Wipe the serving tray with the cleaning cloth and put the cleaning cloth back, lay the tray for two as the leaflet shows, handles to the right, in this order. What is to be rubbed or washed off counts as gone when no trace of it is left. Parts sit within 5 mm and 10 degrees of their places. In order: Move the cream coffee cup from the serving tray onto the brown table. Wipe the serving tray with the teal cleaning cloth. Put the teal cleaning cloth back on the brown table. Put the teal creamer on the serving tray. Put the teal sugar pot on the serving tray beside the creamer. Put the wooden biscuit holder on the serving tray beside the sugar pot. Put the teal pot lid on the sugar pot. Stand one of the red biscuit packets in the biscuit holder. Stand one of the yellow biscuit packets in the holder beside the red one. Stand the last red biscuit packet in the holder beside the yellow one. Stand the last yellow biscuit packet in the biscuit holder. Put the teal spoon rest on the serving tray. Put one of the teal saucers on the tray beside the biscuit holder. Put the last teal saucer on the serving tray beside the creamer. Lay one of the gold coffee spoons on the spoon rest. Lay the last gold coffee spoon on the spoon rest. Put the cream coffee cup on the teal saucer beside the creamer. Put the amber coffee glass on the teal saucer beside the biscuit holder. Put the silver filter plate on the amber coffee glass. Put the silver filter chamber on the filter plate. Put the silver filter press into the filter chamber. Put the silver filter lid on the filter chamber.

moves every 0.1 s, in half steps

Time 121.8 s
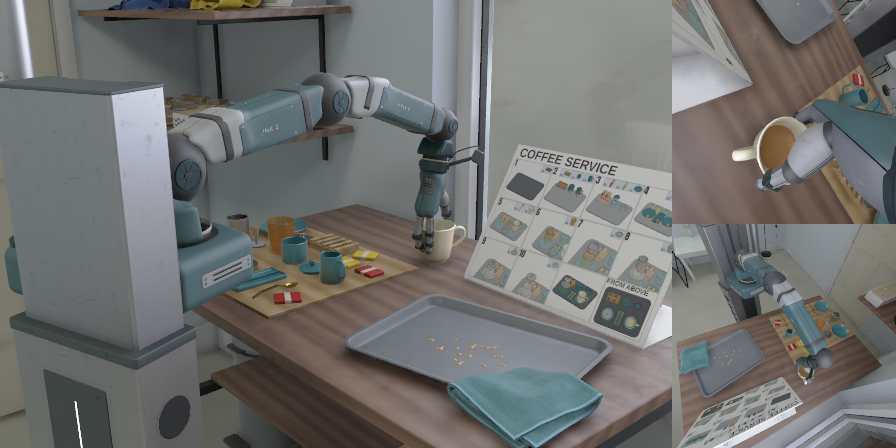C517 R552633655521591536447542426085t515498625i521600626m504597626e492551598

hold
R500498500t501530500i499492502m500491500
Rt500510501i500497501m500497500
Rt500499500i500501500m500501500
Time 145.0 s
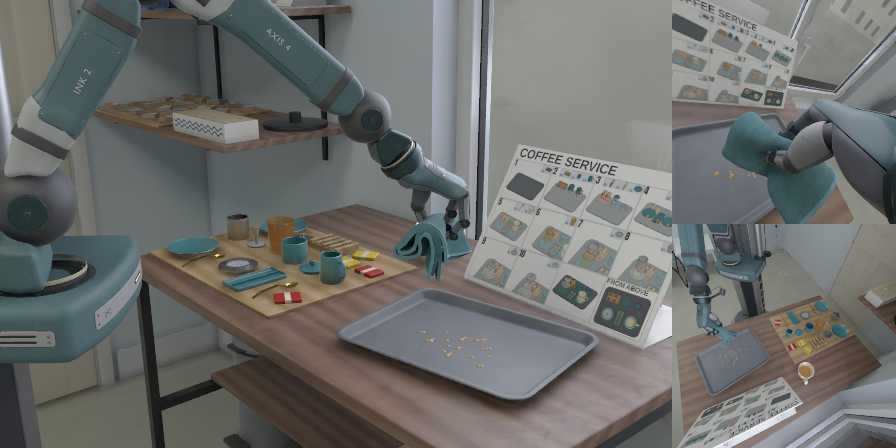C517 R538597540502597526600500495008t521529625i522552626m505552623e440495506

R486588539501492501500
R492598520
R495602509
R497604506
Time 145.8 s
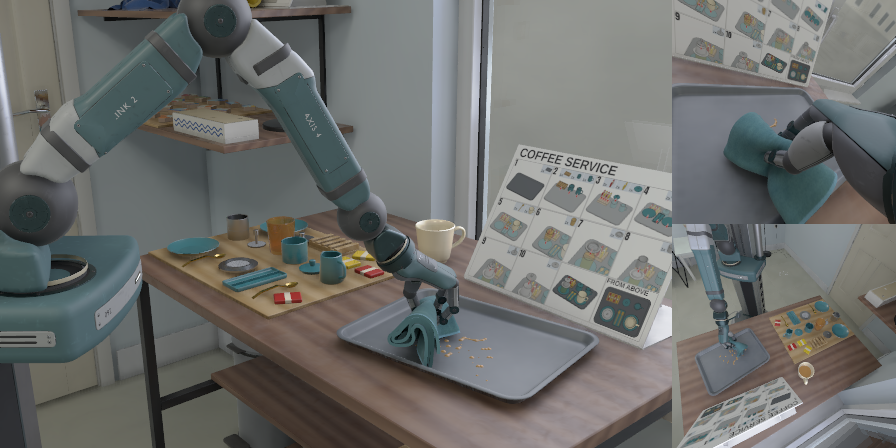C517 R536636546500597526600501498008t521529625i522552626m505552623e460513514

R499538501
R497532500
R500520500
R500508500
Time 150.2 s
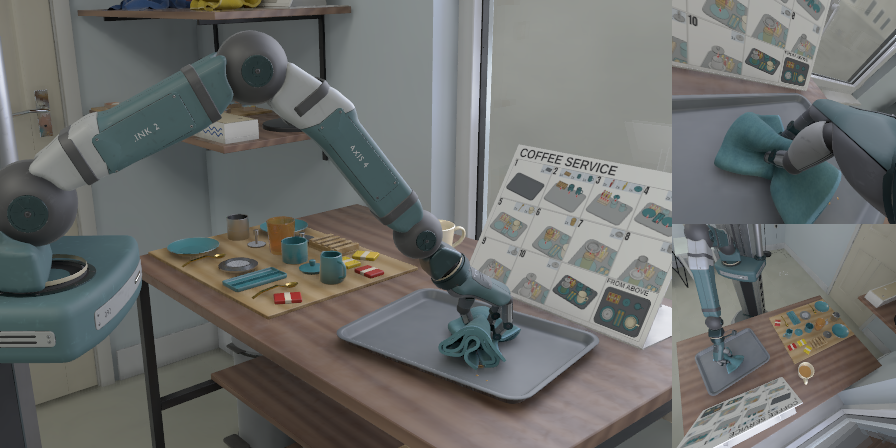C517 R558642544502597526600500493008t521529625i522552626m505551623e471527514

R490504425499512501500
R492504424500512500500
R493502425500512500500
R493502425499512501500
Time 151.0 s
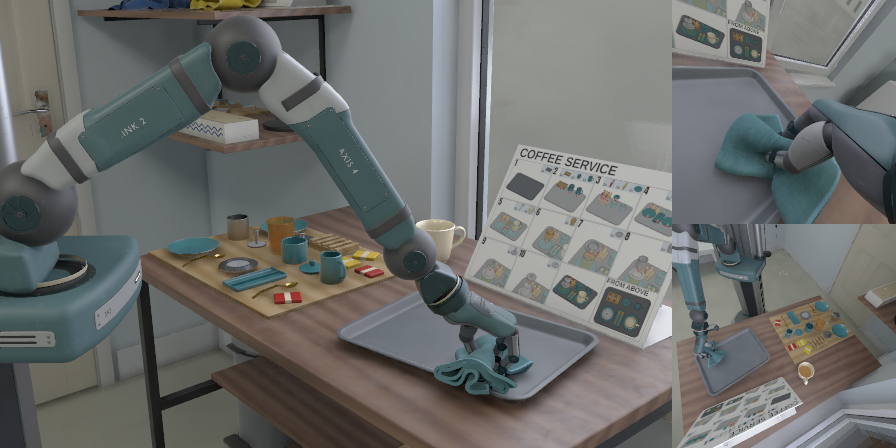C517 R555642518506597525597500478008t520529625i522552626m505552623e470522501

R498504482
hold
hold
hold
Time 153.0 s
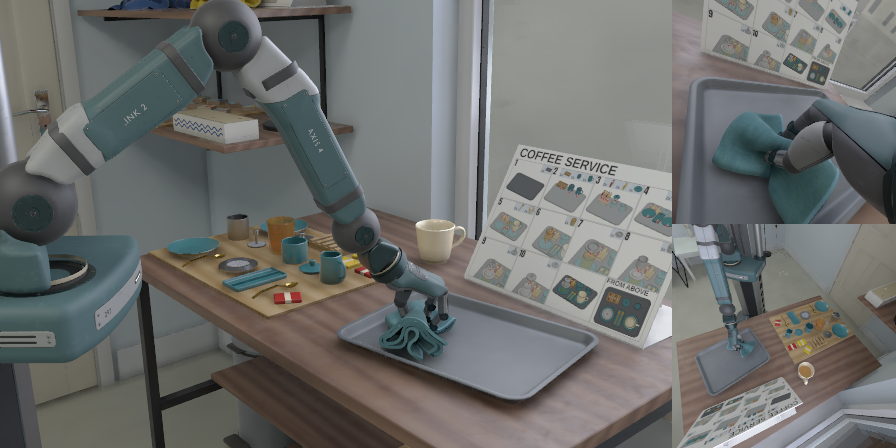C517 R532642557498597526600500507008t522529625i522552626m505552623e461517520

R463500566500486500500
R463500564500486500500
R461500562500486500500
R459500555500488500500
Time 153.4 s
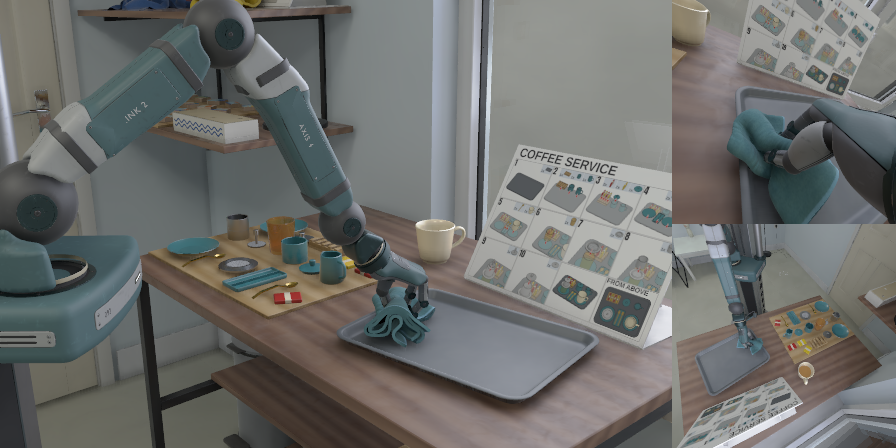C517 R525642568496597525599500515008t522529625i522552626m505552623e458517526

R459502547500488500500
R458502540500490500500
R457502537501490501500
R457502537501490501500
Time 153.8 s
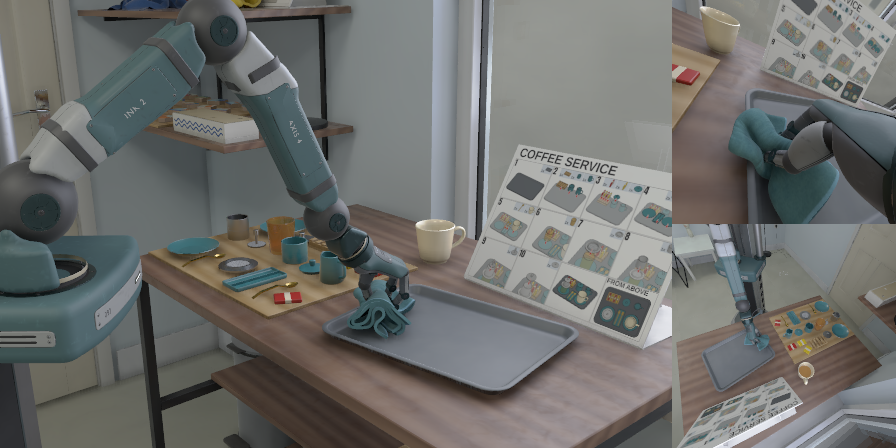C517 R516642577494597525597500523008t522529625i522552626m505551623e455516530

R459502538500488500500
R459502538500488500500
R457502537500488500500
R457500537500490503500
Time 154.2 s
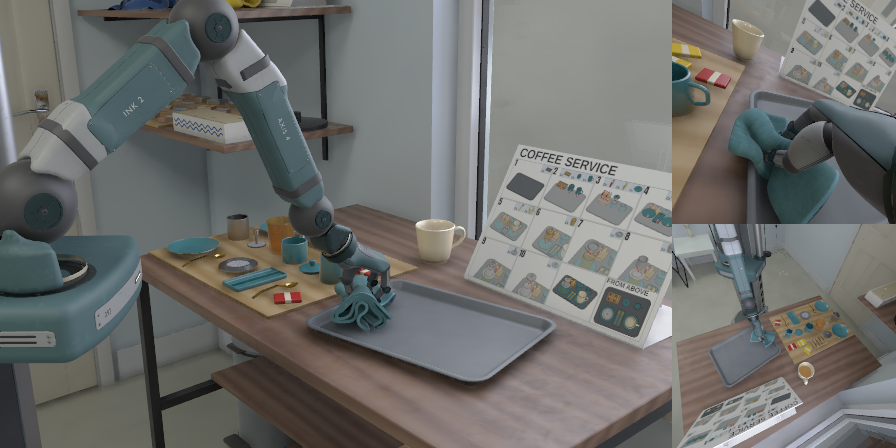C517 R508642584493597525595500531007t523529625i522552626m505551623e452515534

R459496535500490503500
R466490531500490500500
R474484522500492500500
R485486513
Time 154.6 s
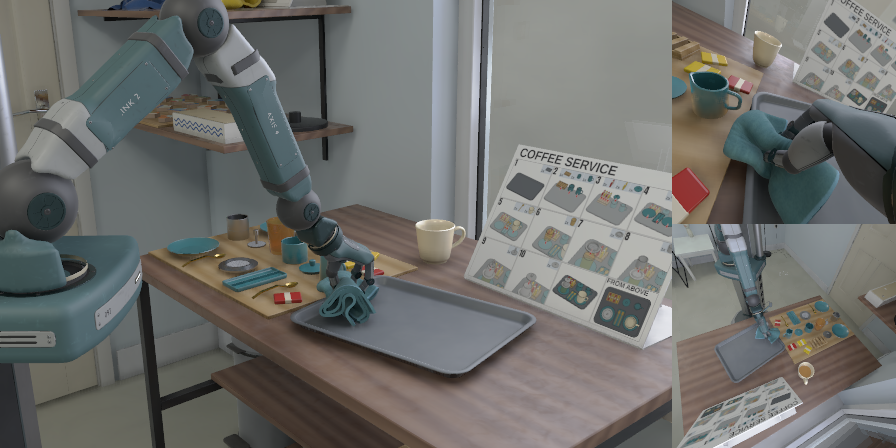C517 R502640590491597524593500536008t523529625i522552626m505551623e448513536

hold
hold
hold
hold
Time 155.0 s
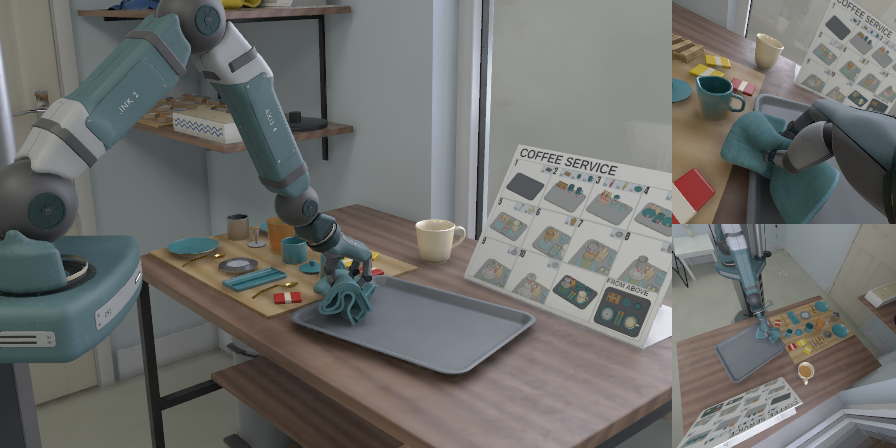C517 R501639591490597524593500537008t523529625i522552626m505551623e447512536

R497468503
R500434500
R511412483497498497500
R526414461494498492500
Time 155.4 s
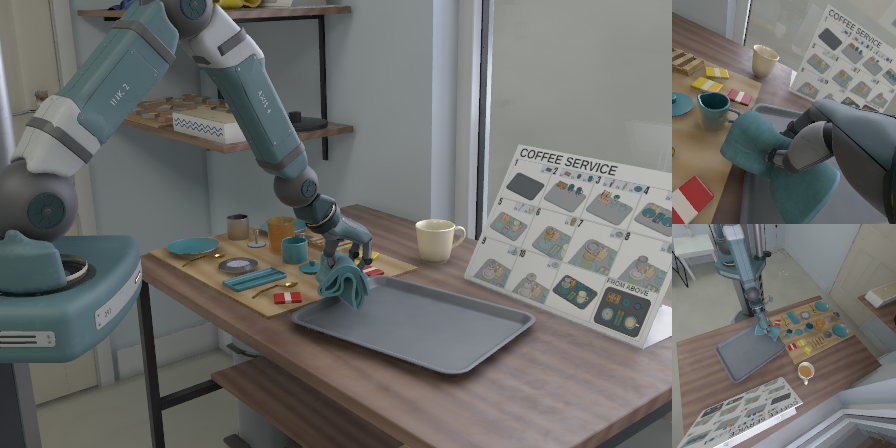C517 R502628589491597523593500537008t523529625i522552626m505551623e443505531

R543442436490496488500
R554472419485496486500
R562492410483496486500
R563500406481496485500
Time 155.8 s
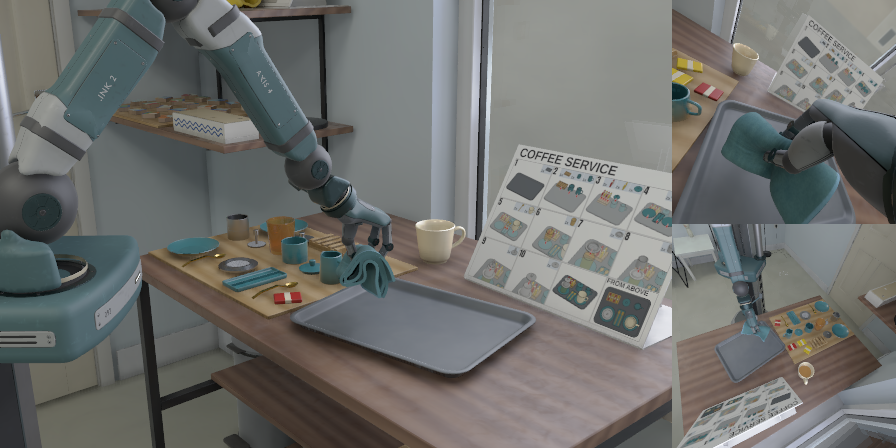C517 R512620574500599514592495539008t523529625i522552626m505551623e442500522

R565500404481494485500
R565500402481494485500
R566500403480496487500
R566500403480496487500
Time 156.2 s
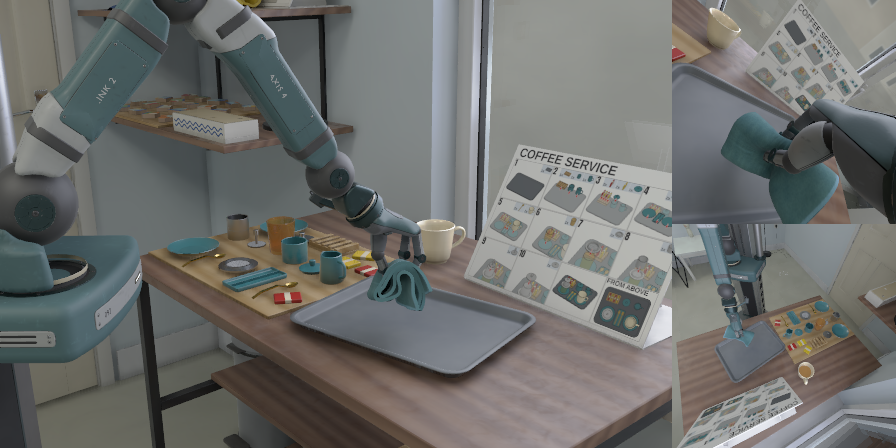C517 R526620554509600501590491543007t523529625i522552626m505551623e447501515

R566500403478494488500
R563500403478494488500
R565500402477494489500
R565500402477494489500
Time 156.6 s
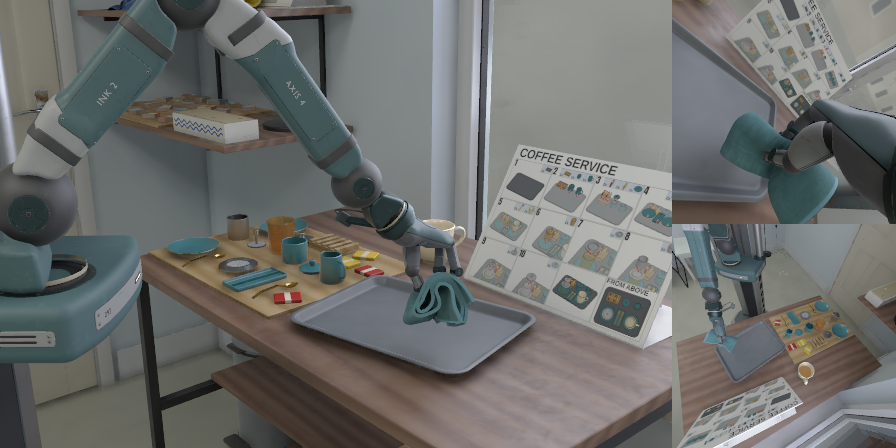C517 R539620534517598486587491548007t523530625i522552626m505551623e452503509

R566500403477494489500
R565500404476492491500
R565500404476492491500
R563502406477492492500
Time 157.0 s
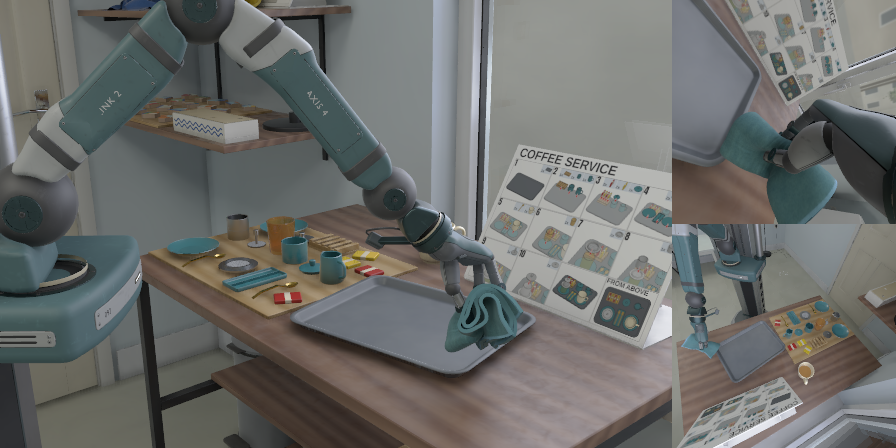C517 R553620513524593471584495554007t523530625i522552626m505552623e458507502

R556502413479492494500
R548500425480494495500
R532500451487496496500
R516500474493498499500
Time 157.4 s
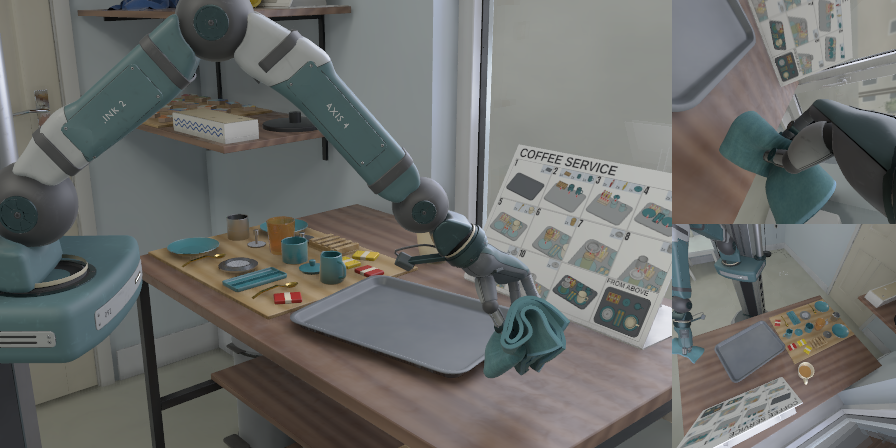C517 R562620499528588461582499557007t523530625i522552626m505552623e462512497

R505500488
R503498494499498499500
hold
hold
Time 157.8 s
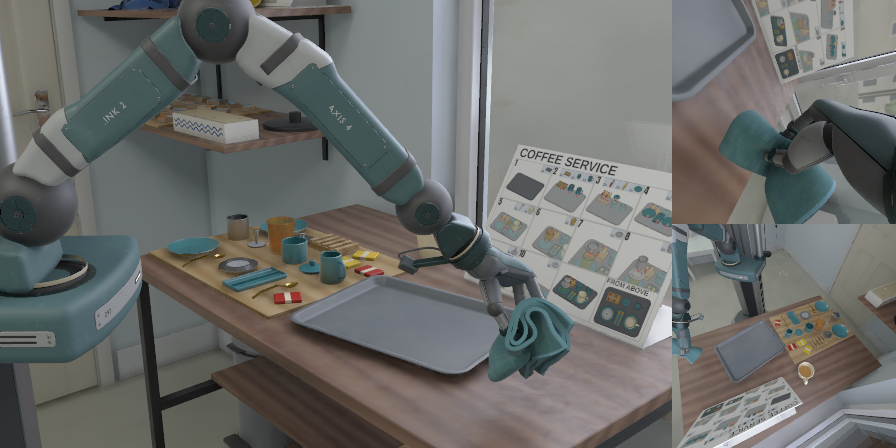C517 R564620497529587459581500558007t523530625i522552626m505552623e463512496

hold
R500530500
R499560499
R499572499
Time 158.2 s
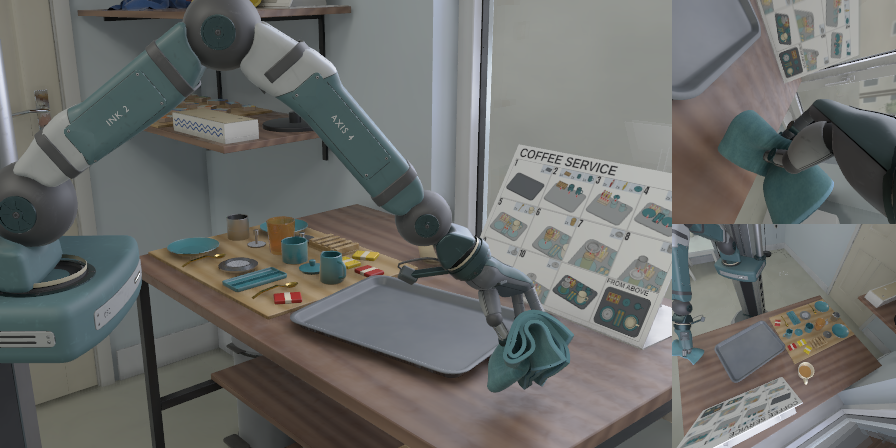C517 R564626496529587459582500558007t523530625i522552626m505552623e465516496

R499562499
R497550500
R499540501
R500524503
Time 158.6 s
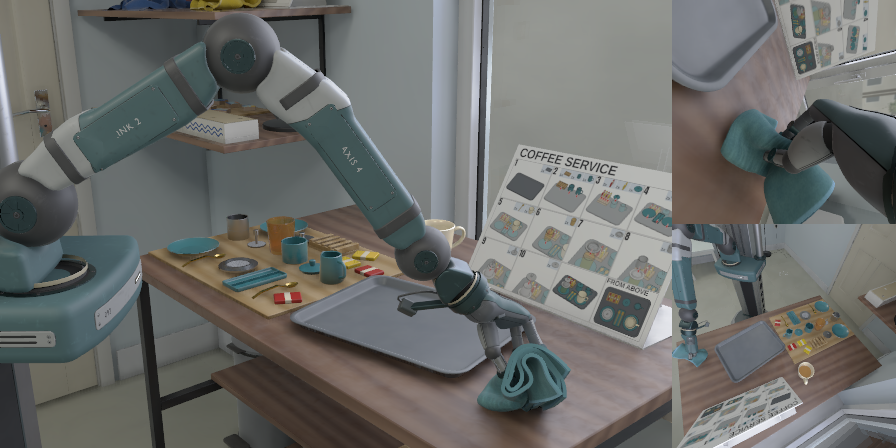C517 R563637496529587459582500558007t523530625i522552626m505552623e470522496

hold
hold
hold
hold
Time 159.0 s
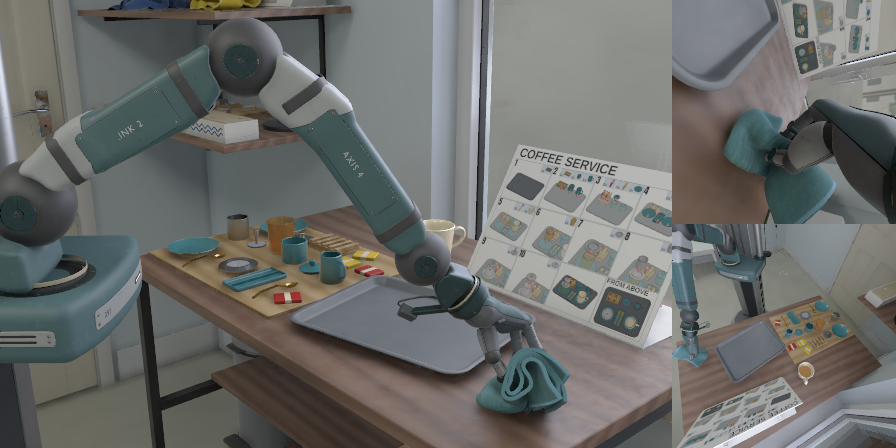C517 R564638496529587459582500558007t523530625i522552626m505552623e471523496

hold
R500500500500500500500t496536485
Rt495528489i498481491m500500498
Rt493507497i500503499m499514501
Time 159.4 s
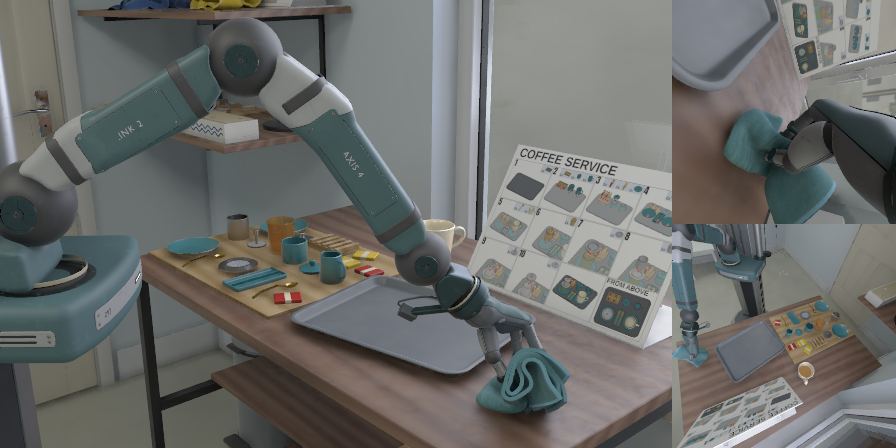C517 R564638496529587459582500558008t523530625i521553626m505552624e471523496

Rt492488500i500521500m500520502
Rt493483500i501523500m500523502
Rt494482500i500521498m500519501
Ri500513498m500509500
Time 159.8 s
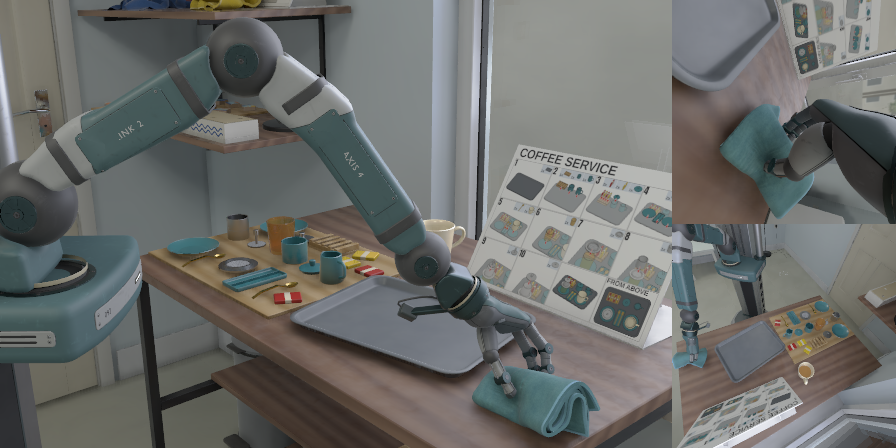C517 R564638496529587459582500558046t515516625i521576626m504577626e471523496

Rt499497500i500504499
Rt501501500
Ri500498500m500499500
R500498500t501502500
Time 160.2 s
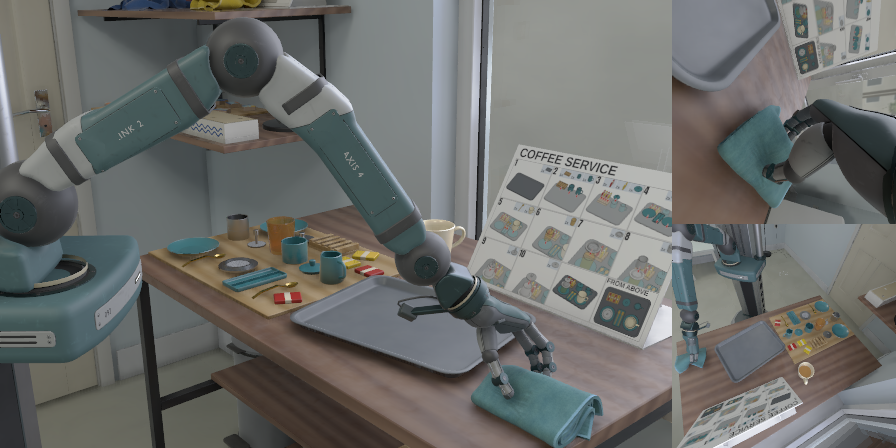C517 R564638496529587459582500558052t515513624i521580625m504580625e471523496

R500492500t500501500i500499500
R500482500
R500470500
R499462499
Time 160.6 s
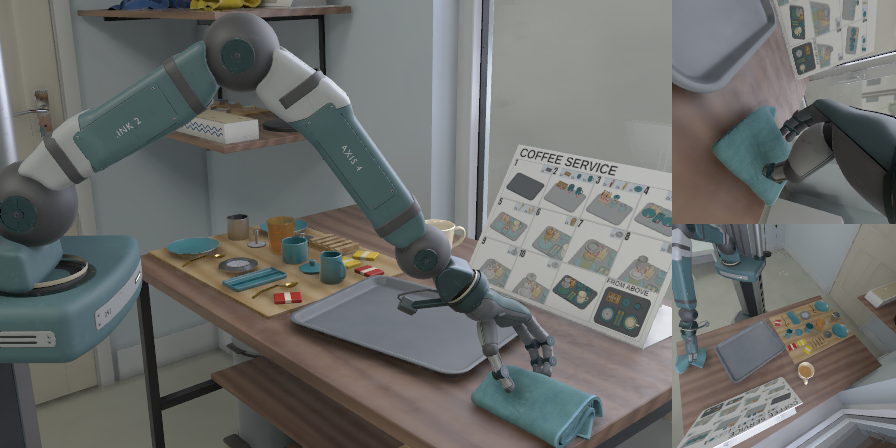C517 R564635496529587459582500558051t515514624i521579625m504579626e469521496

R499458499
R499460499
R500472500
R500488500
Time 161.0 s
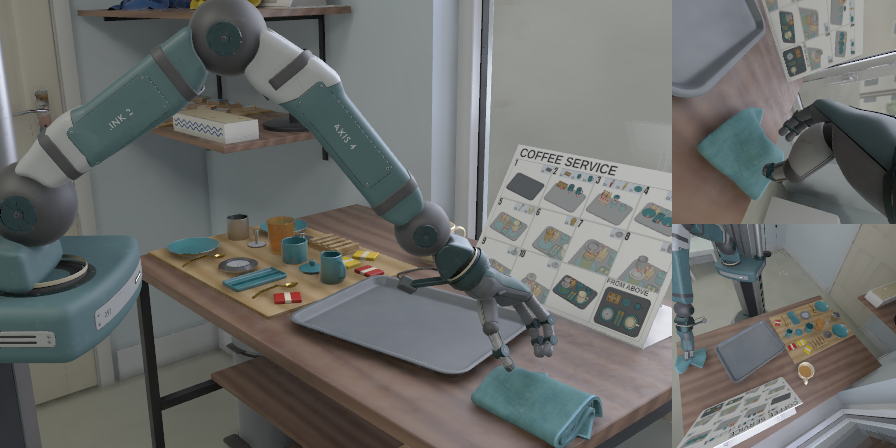C517 R563627496529587459582500558050t515514624i521579625m504579626e466516496

hold
hold
hold
hold
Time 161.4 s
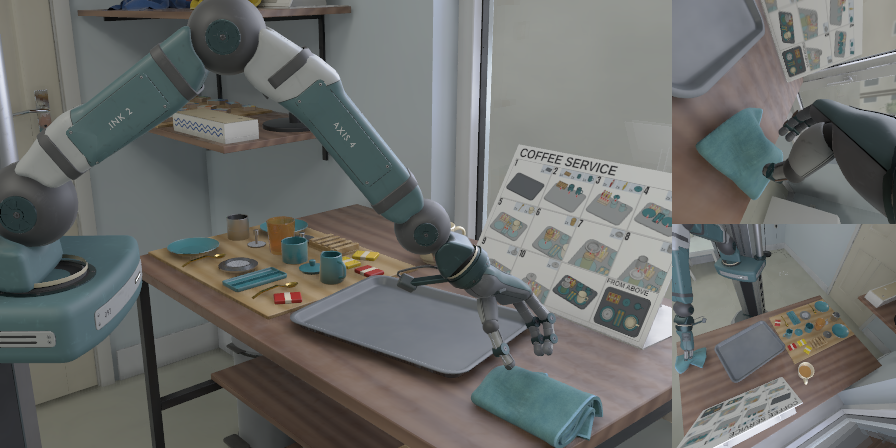C517 R563627496529587459582500558050t515514624i521579625m504579626e466516496

R501500499
hold
hold
hold
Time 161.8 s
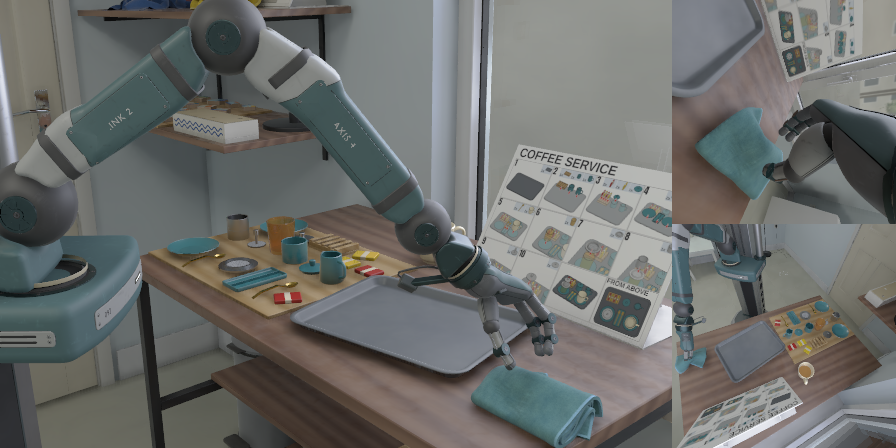C517 R564627496529587459582500558050t515514624i521579625m504579626e466516496

Ri500501500
Rt500496501i499506501m500491496
Rt500487501i497515501m500474482
Rt500479500i495521500m501466463
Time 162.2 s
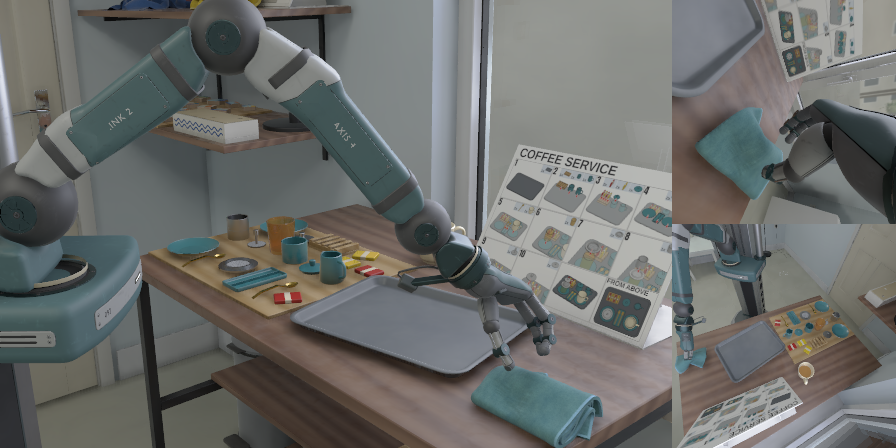C517 R564627496529587459582500558052t515512625i520583626m504574623e466516496

Rt500479498i495519498m502476457
Rt500486497i497512497m501491472
Rm501497488
Rt500497499m500499494
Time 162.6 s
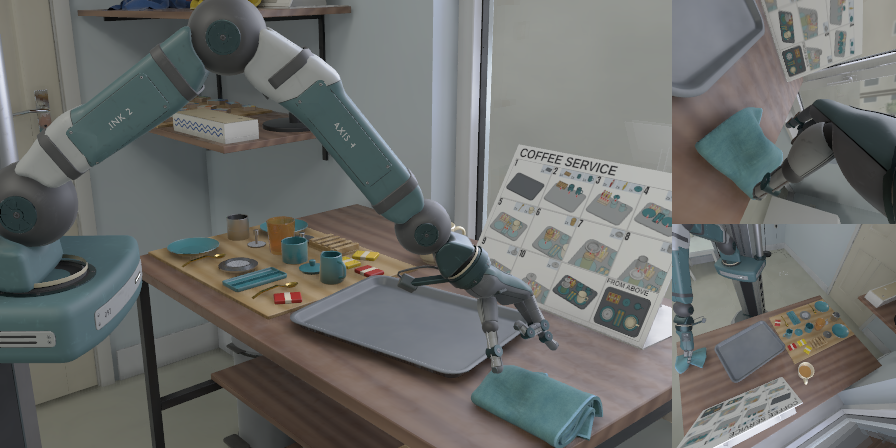C517 R564627496529587459582500558069t515490623i515603625m506545580e466516496

hold
Rt500501501i500499501
R491500516503500500500t500518502i500488501
R476500540507500501500t500517502
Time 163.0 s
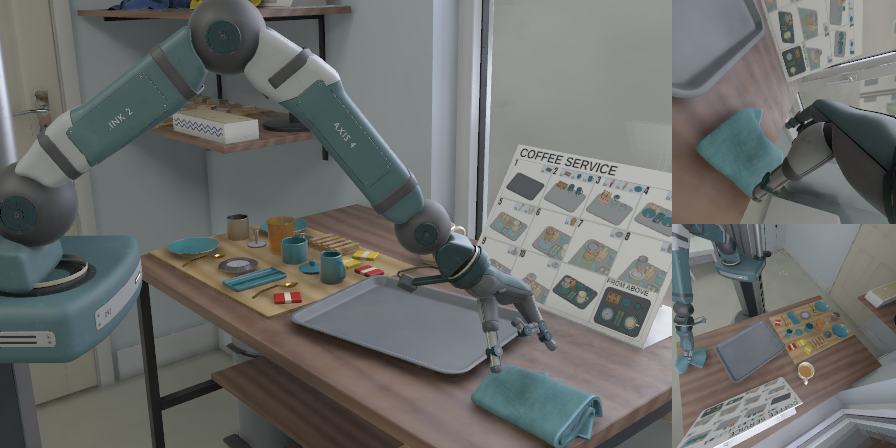C517 R563627497529587460582499558066t515490624i515599626m506544575e466516497

R463498566511500502500t501512501i500489500
R452498584514500505500t501505500i500491500
R448498591516500507500i500497499
R447500595517500505500t500501498i500497500
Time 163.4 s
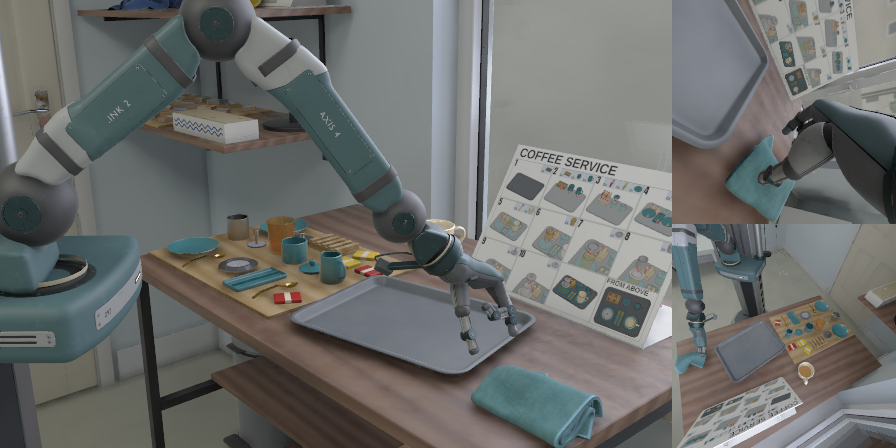C517 R554627513527591468582496558045t516504625i515585626m506544575e462512502

R447500595516500507500t499506499i499497500
R445500597517500508500t499502500i500494500m500500499
R445498597517498508500t500513499i501482498m501500497
R445500597514498508500t500502500i500497500m501500500
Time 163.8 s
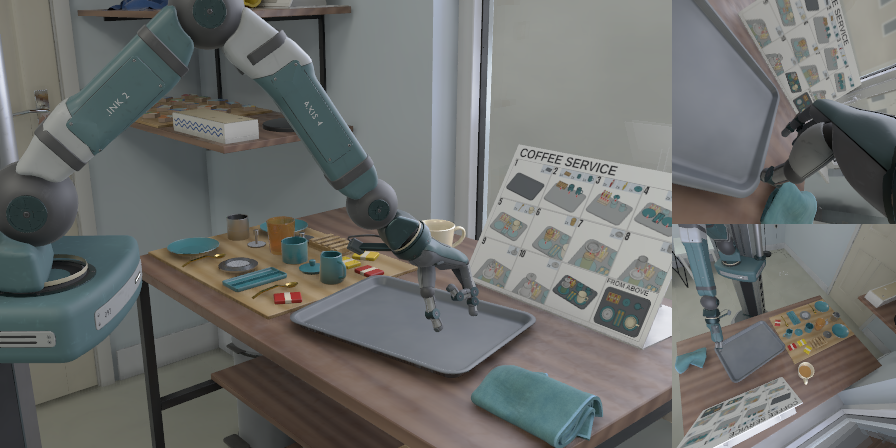C517 R543627533523595480582493557037t515509625i515578625m506544574e457508510

R447500598514498508500t501515499i501490499m500500498
R447500598516498509500t500497500i500510501m500500501
R445500597516498509500i500508500
R445498597515498511500
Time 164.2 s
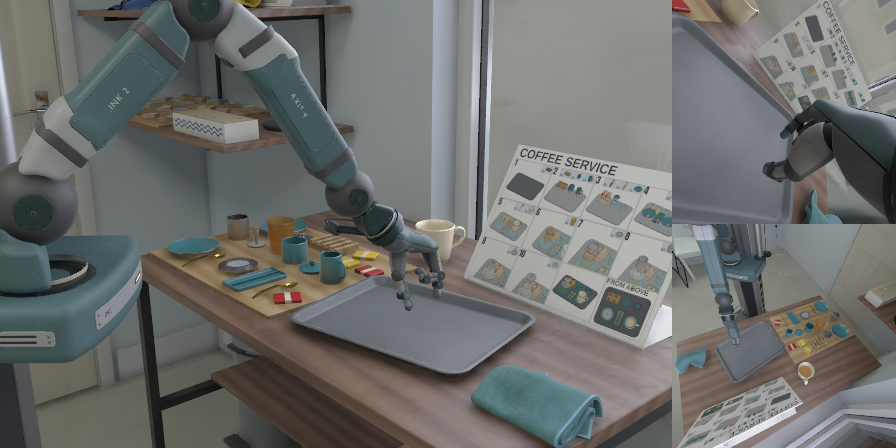C517 R532627553517598490581492558033t515514624i516579626m506544573e453507517

R445498600515498511500m500500501
R445500600513498509500
R444500598512498511500
R445500597512498511500
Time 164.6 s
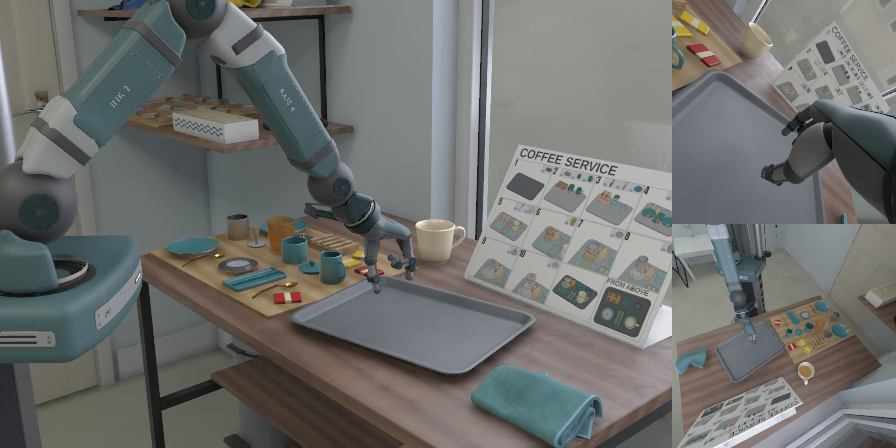C517 R522627570511599499581492558037t515511624i515583625m506544574e449507525

R445498597512498511500
R444500598512498511500
R444500598510498512500
R444500598510500512500
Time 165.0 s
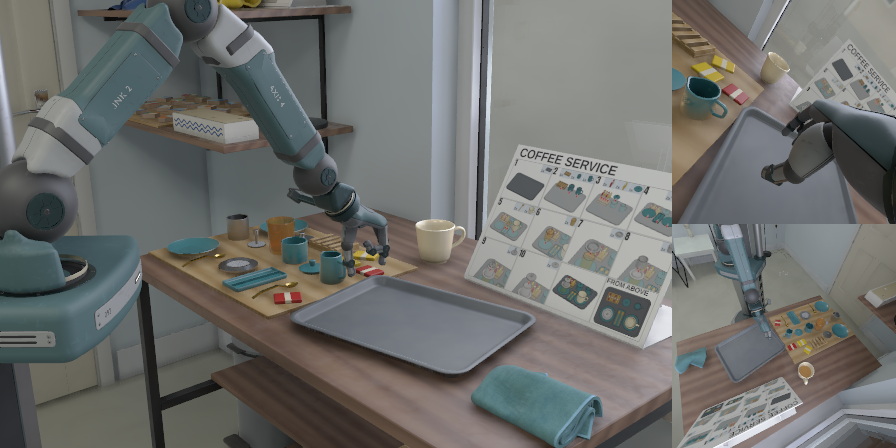C517 R510627593501600508581494559037t515511624i515583625m506544574e445508533

R444500598510500512500
R444500598510500512500
R447500592509500514500
R453500582508502512500
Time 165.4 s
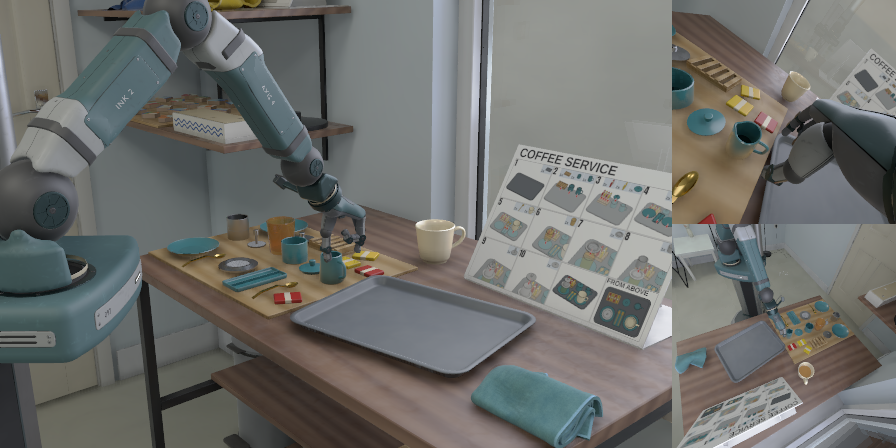C517 R498627613492599514581498559037t515511624i515583625m506544574e441512541

R465500561506500508500
R480500533
R491498516501500501500
hold
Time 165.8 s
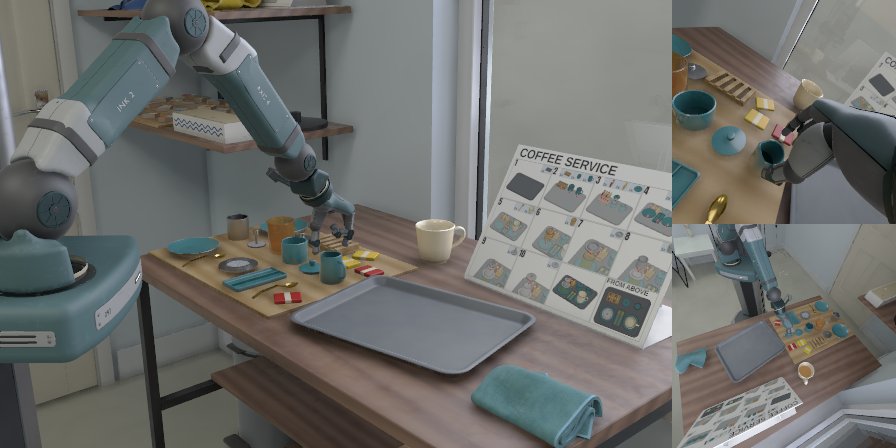C517 R494627621488598516581500559037t515511624i515583625m506544574e440514545

R497500503
hold
hold
R500504500
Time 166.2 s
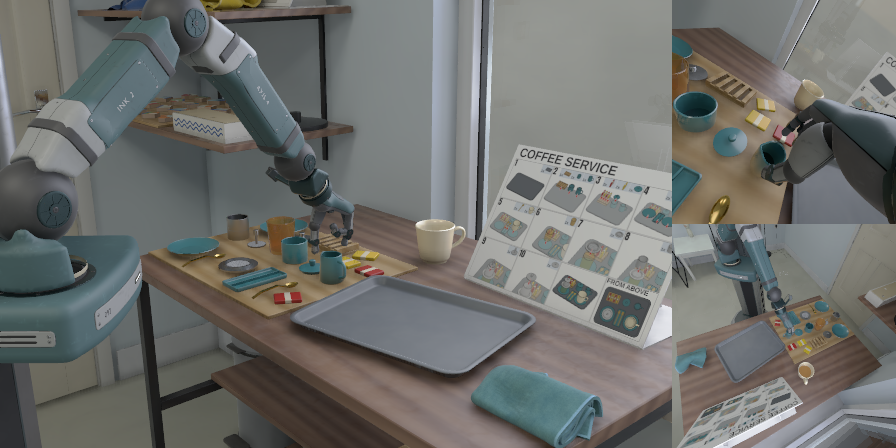C517 R493627622488598517581500558037t515511624i515583625m506544574e440514545

R499522499
R499542499
R499544499
R500534500
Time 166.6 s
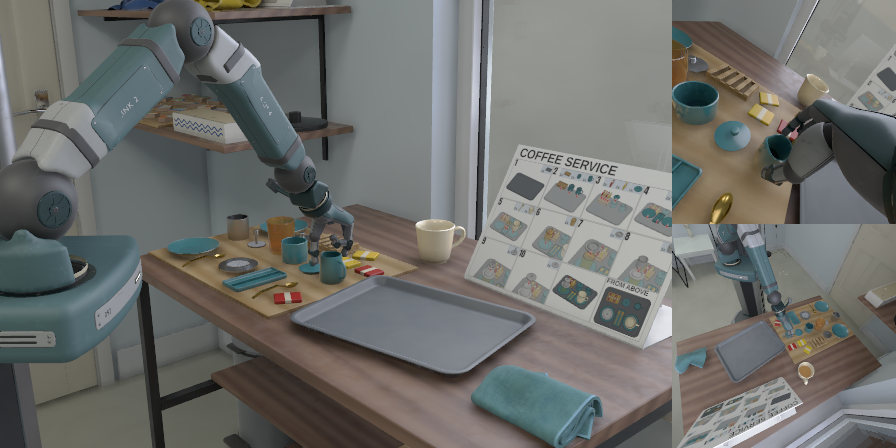C517 R493634622488598517581500558037t515511624i515583625m506544574e441517547

R500516500
hold
hold
Rt500506500i500495500
